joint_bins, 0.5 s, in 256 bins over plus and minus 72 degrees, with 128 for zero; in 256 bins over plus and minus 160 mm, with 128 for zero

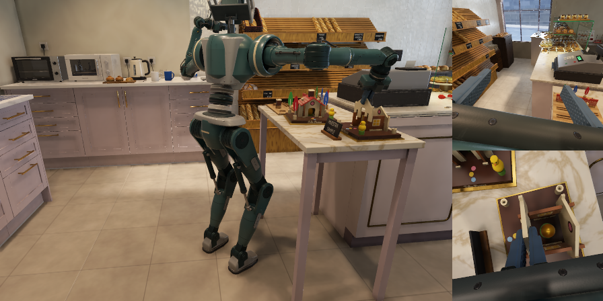R joints 88 113 -90 90 -62 82 -79, 276 -579 1005, 28 38 -88, 81 -59 0, 7. L joints 31 64 41 128 -89 82 0, 363 352 1353, 91 -39 -12, -41 -88 -24, 110. Torso joints 417. Base. Camera -1009 -1085 1226, 64 69 -34, 73 -68 -1

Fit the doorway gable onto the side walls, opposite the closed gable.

126 127 118 127 130 118 122 15 128 128 128 128 128 128 128 255 128 128 128 128
